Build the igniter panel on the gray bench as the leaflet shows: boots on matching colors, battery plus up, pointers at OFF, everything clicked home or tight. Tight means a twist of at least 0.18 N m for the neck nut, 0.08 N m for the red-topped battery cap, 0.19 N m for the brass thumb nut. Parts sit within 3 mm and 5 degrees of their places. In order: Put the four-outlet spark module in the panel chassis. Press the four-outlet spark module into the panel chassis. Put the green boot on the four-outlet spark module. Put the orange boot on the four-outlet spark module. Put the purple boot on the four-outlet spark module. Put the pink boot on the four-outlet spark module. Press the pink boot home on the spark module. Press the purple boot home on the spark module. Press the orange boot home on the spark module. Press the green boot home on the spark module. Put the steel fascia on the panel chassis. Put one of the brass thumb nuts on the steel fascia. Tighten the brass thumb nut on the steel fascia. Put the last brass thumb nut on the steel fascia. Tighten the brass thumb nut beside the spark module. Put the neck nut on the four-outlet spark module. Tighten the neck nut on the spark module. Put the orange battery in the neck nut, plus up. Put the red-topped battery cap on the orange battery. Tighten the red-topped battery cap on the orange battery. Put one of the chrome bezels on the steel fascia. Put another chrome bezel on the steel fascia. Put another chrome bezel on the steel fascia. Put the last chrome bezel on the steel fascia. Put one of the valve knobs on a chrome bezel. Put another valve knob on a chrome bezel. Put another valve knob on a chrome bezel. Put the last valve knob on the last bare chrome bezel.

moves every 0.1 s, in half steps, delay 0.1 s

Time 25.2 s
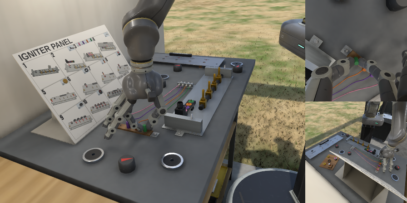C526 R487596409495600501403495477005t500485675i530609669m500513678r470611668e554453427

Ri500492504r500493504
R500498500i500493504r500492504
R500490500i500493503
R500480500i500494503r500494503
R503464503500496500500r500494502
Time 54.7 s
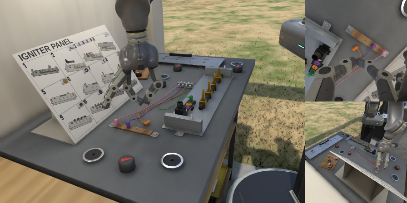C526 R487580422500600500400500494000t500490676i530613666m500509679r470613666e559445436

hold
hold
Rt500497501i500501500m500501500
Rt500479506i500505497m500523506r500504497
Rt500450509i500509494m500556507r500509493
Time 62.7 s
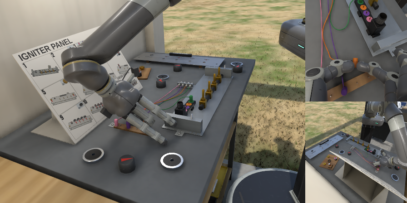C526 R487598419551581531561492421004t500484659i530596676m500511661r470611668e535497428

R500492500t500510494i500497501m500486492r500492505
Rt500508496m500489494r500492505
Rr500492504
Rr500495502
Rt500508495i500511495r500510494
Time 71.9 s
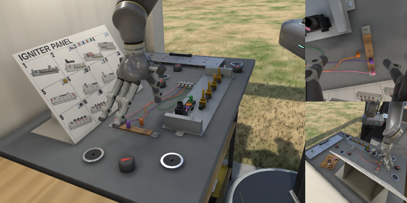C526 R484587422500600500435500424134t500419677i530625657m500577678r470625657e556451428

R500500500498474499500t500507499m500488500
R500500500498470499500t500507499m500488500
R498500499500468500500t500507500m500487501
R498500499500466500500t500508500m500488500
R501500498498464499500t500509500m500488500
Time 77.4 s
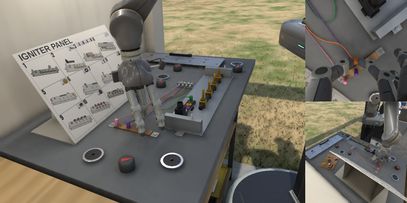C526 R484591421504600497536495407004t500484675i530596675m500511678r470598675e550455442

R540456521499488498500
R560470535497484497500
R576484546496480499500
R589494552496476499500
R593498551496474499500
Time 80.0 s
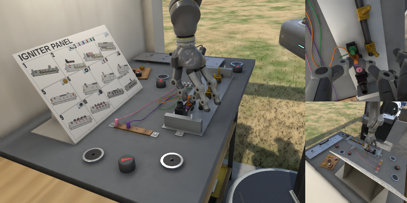C526 R524591443503600494569493428004t500484675i530594676m500511678r470595676e569436458

R500508500
R500512500
R502518501
R502522501
R502520501
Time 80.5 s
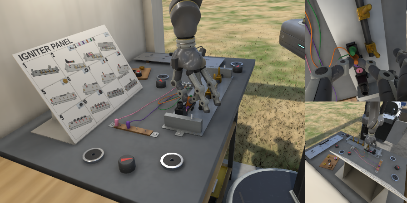C526 R524593443503600494569494428004t500484675i530594676m500511678r470595676e568437458

hold
R502506501
R502502501
R502500501
hold
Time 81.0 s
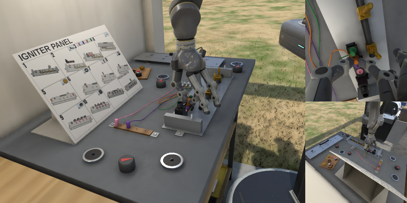C526 R524593443503600494569494428004t500485675i530594676m500512678r470595676e568438458

hold
Rt500524488i500503499m500463478r500502499
Rt500512494i500514493m500480489r500514492
Rt500497499i500519489m500502498r500522487
Rt500492501i500521487m500510500
Rt500492501i500518487m500511501r500516489
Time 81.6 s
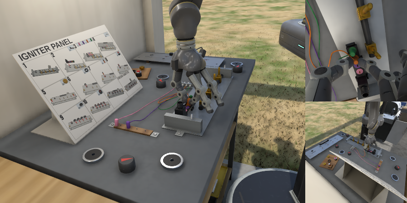C526 R524593443503600494569493428008t500482675i530609669m500513677r470611668e568438458

Rt500492501i500512490m500510501r500511491
Rt500497501i500507494m500503501
hold
Rt500501500
R500496500
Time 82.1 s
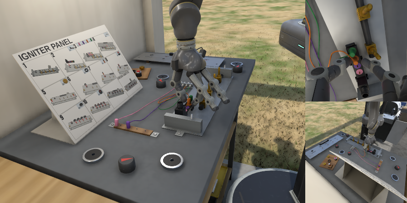C526 R524593443503600494569493428023t500476676i530625657m500522678r470624657e568438458

R500482500
R498460499e530476492
R491448495500504500500
R477450487500506500500
R457464476500510500500
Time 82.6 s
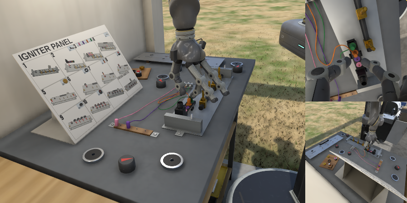C526 R523584442503600494567494426022t500476676i530625657m500522678r470625657e573433457

R436482464501516498500
R418494454502520499500
R405500448502524501500
R398500444501526502500
R396500443501526502500
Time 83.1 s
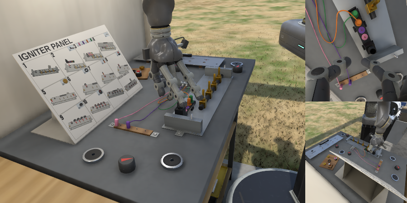C526 R501581430502600495553494415022t500476676i530625657m500522678r470625657e567438451

R402500445499524502500
R410502452499522502500
R424508460501518502500
R444522470501512502500
R464532481499508502500
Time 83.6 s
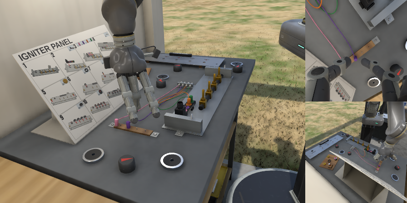C526 R477582417501600495534495406022t500476676i530625657m500522678r470625657e553451441

R482536490
R496528499499502504500
R500514500
hold
hold
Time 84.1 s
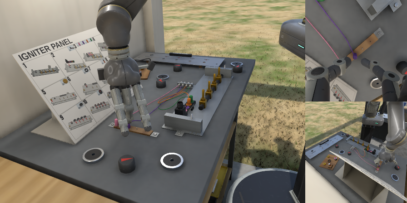C526 R473589415499600495531495405022t500476676i530625657m500522678r470625657e549458439

R501506502
R501516502
R501526502
R499528502e491516489
R500522500e493512489
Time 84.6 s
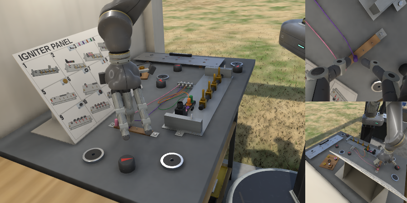C526 R474593416499600495531495405022t500476676i530625657m500522678r470625657e547460439

R501514498e495508496
R500506500502498501500e496504499
Re498502499
R500500500500500500500
hold
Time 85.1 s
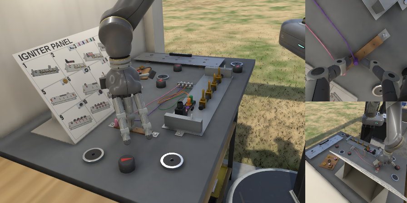C526 R474596416499600496532496405022t500476676i530625657m500522678r470625657e546462438

Rt500504500m500495500
Rt500505500m500494500
Rm500494500
Rt500505500m500494499
Rt500505500m500494499
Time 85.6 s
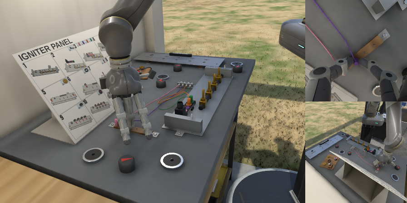C526 R474596416499600495532496405013t500480676i530625657m500516678r470625657e546462438

Rt500505500m500494500
Rt500504498i500499501m500492497r500499501
Rt500514493i500494505m500477488r500494505
R500500500t500523488i500493506m500463478r500493506
Rt500528486i500493506m500459475r500493506
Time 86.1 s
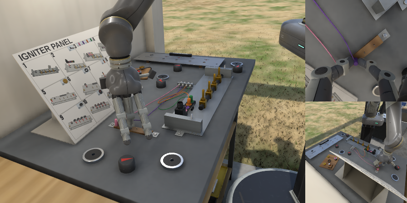C526 R474596416499600495532496405006t500483675i530622659m500513678r470622659e546462438

Ri500492506r500492506
Ri500492506m500460476r500492506
Rt500526487i500492506r500492506
Ri500492505r500492505
Ri500492505r500492505
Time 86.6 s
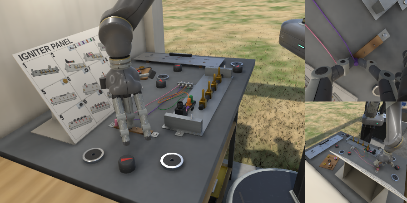C526 R474596416499600495532496405005t500485675i530611668m500513678r470611668e546462438

Ri500493504
R500498500i500492504r500494503
R500490500
R502480501i500494503r500495502
R504464501500498500500i500495502r500495502
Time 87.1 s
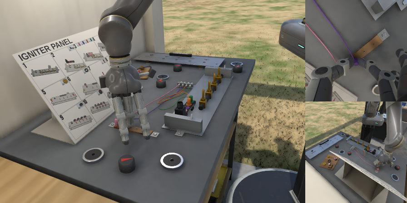C526 R474594416499600495532496405005t500485675i530599674m500513678r470601674e547461438

R509452505500496500500r500495502
R522452511500490500500
R536460517501482498500
R554474527501474498500
R569488534501466498500
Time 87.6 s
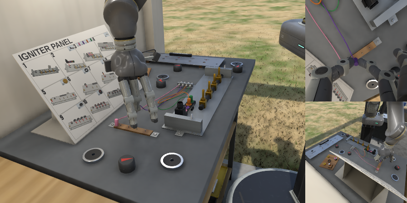C526 R480583419500600496542496409005t500485675i530595676m500513678r470595676e553452441

R580496539501462498500
R584498538501458496500
R586498541501458496500
R586500541499458498500
R583500538499460498500
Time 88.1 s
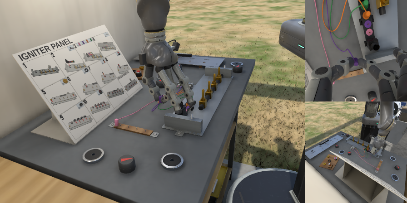C526 R503582429502600497573496432005t500485675i530595676m500513678r470595676e563441450

R577500536501464496500e536474519
R564500530501470496500e529480513
R549502523499476498500e521486513
R533510516499484498500
R516518509501492498500
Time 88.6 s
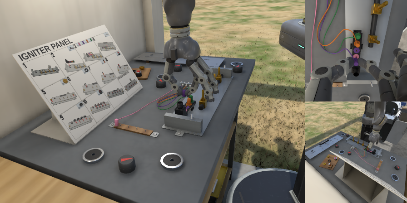C526 R521582437505600497590495457005t500485675i530595676m500513678r470595676e573434456

R508516502501496498500
R502508501
hold
hold
hold
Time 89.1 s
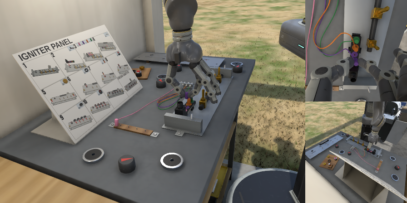C526 R522585438506600497591494459005t500485675i530595676m500513678r470595676e572435456

R500514500498500501500
R499526502495500503500
R499524502497502503500
R499518502
R502514501
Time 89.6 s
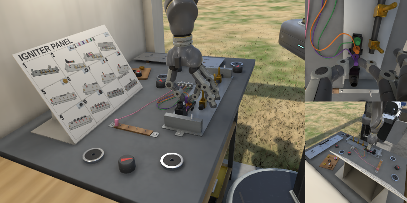C526 R522590438504600495591495459005t500485675i530595676m500513678r470595676e569437458

R500510500
R498508499
R500506500
R500504500
hold
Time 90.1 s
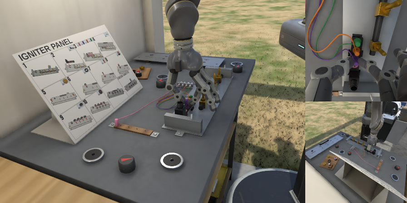C526 R522592438504600495591495459005t500485675i530595676m500513678r470595676e567438458

hold
R500508500
R500512500
R500518500
R500524500
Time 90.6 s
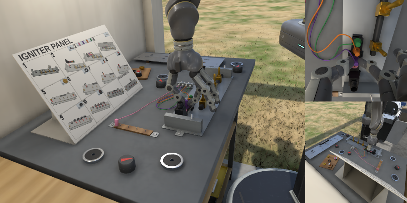C526 R522593438503600495591495459004t500485675i530595676m500513678r470595676e567438458

hold
hold
R500508500
R500502500
hold
R500502500
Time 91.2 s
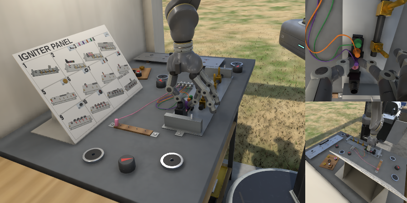C526 R522594438504600495591495459004t500485675i530595676m500513678r470595676e566439458

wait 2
Rt500523489i500502499m500463479r500502499
Rt500511495i500513493m500480490r500513493
Rt500497500i500521488m500501498r500525485
Rt500492501i500523486m500508500r500521487
Rt500491501i500519487m500509501r500516489
Rt500491501m500509501r500509493
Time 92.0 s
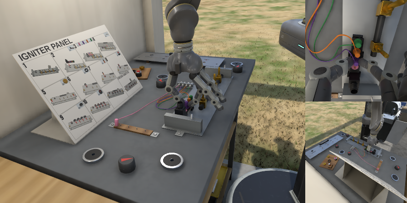C526 R522594438504600495591495459013t500481675i530617663m500517677r470617663e566439458

Rt500496501m500504501
Rt500499500i500503497m500501500
R500498500t500501500m500499500r500501499
R500496500
R500482500m500499500
R500460500
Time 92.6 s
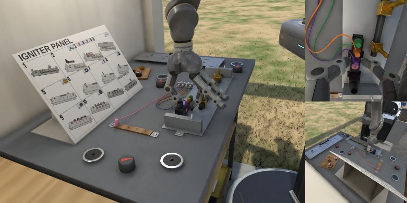C526 R522594438504600495591495459024t500475676i530622659m500522678r470623658e566439458

R490448497500504500500
R477450493500510500500
R458462487500518500500
R439478479500528500500
R424492475500534500500
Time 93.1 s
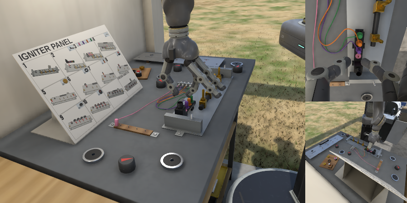C526 R517582437503600495587495452023t500476676i530622659m500522678r470623658e572434457

R413498471500538500500
R405500469501542502500
R404500471501544504500
R405500469499542504500
R405500469499542504500e457544462
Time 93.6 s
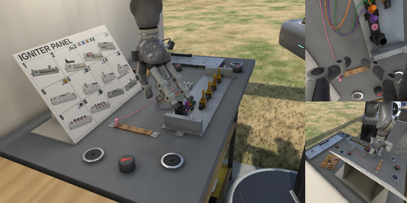C526 R492580429500600495563496423023t500476676i530622659m500522678r470623658e561443450

R410502472499542502500
R418502473499538502500
R429508478499530504500
R446520484499522504500
R466532489499516504500
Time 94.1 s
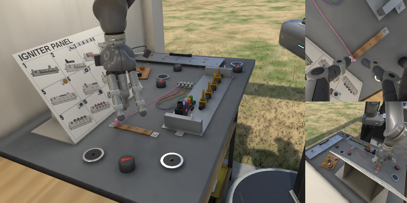C526 R469581421497600495531496405023t500476676i530622659m500522678r470623658e550456442

R483538493499508502500
R494528498
R499512502499500502500
hold
hold
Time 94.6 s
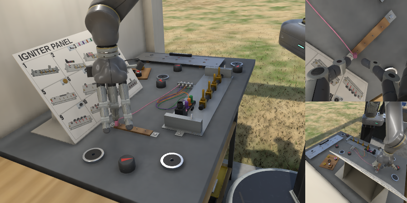C526 R463589420496600494523495403023t500476676i530622659m500522678r470623658e546463440

R500500500
R500504500
R499512502501500498500
R499522502501500496500
R498528499
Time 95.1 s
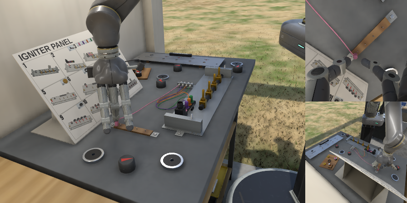C526 R464590420496600494523495403023t500476676i530622659m500522678r470623658e545464440

R498526499
R500518500
R502510501
hold
hold
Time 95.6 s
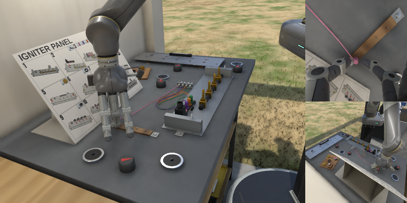C526 R463595420497600495523496403023t500476676i530622659m500522678r470623658e543468440

hold
Rt500505500i500502498m500495500
hold
Rt500505500m500495500
Rt500505500i500503497m500495500
Rt500505500m500495500
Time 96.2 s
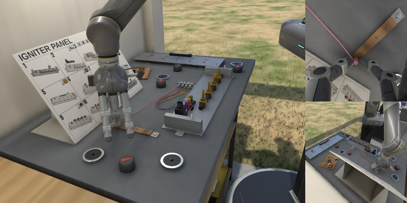C526 R463596420497600495523496403013t500480676i530621660m500517678r470623658e543467440

Rt500505500m500495500
Rt500501499m500498499
Rt500511495i500502498m500482492r500499500
Rt500522490i500498501m500467483r500496503
Rt500528486i500494504m500458475r500493506
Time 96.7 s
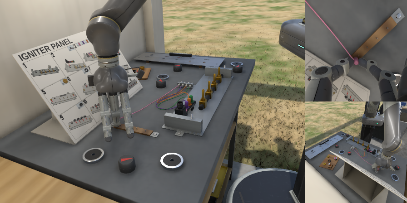C526 R463596420497600495523496403006t500484675i530620661m500514678r470621660e543467440

Ri500493505r500493505
Ri500495503r500494504
Ri500498501r500495503
Ri500501499r500492505
Ri500503498r500492505
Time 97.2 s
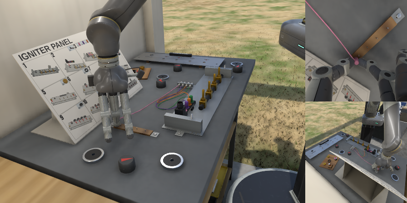C526 R463596420497600495523496403004t500485675i530604672m500513678r470610669e543467440

Rr500492505
R499494502
R499486502
R502472501
R506454502500498500500
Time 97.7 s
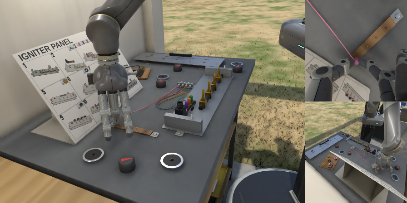C526 R463594420497600495523496403004t500485675i530605672m500513678r470601674e543467440

R518444503502492501500
R535446509502484501500
R557458513502476501500
R576476517502468499500
R590490521502462499500
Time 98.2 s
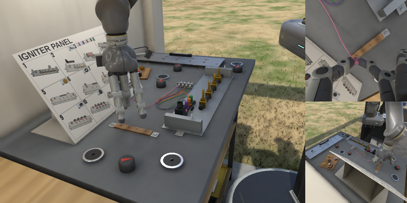C526 R473581422497600496537497407004t500485675i530605672m500513678r470601674e551454442

R596498521504458499500
R599500524505458497500e546452512
R600500522503458497500
R595500523503460497500
R592500522503462497500
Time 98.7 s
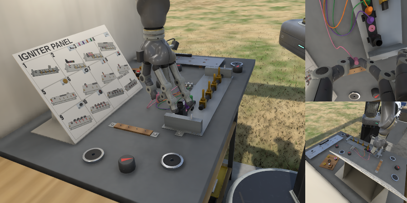C526 R500580428498600498571500429004t500485675i530605672m500513678r470601674e565439447

R580502518502466499500
R567504514502472499500
R546514512503482497500
R525526508501490496500
R510526503
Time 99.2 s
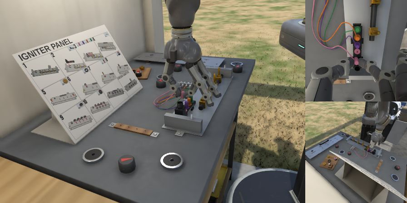C526 R519582433499600500587501450004t500485675i530605672m500513678r470601674e574433450

R504514501
R500504500500500500500
hold
R500500500
hold
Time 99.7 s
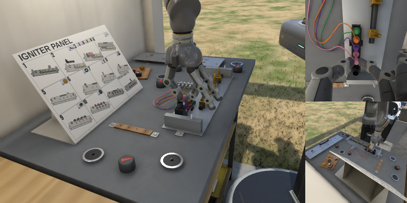C526 R519585433500600500587500451004t500485675i530605672m500513678r470601674e571434451

hold
R498512499500500494500
R496522499497500489500
R496524499499500491500
R500518500
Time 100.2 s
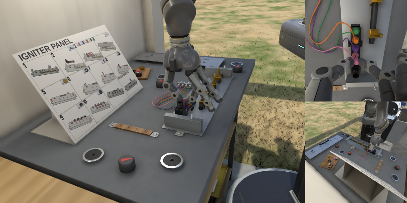C526 R519588433505600499587495451004t500485675i530605672m500513678r470601674e568437452

R501512498
R500510500
R499510502
R500508500
hold
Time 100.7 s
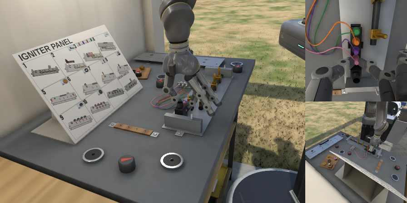C526 R519592433506600500587495451004t500485675i530605672m500513678r470601674e565439452

hold
R500506500
R500510500
R500516500
R502522501
